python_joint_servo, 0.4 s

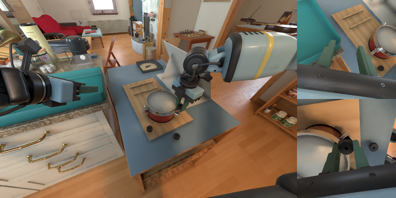R joints 148 39 -117 106 -73 76 125, 507 -198 117, 0 1 -100, -91 -41 0, 26. L joints 151 59 -103 135 -119 55 65, 517 158 249, 73 -36 -58, -44 -90 0, 43. Torso joints 331. Base. Head -8 44. Camera 220 -11 456, 72 -9 -69, -13 -99 0
right.servo_j([2.588, 0.687, -2.043, 1.842, -1.269, 1.318, 2.184])
right.gripper.move(0.026)
left.servo_j([2.633, 1.023, -1.806, 2.356, -2.078, 0.966, 1.129])
left.gripper.move(0.043)
torso.move(0.331)
base.move(0.000, 0.000, 0.000)
head.move(-0.132, 0.764)

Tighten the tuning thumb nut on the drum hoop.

right.servo_j([2.587, 0.687, -2.042, 1.842, -1.270, 1.319, 2.175])
right.gripper.move(0.042)
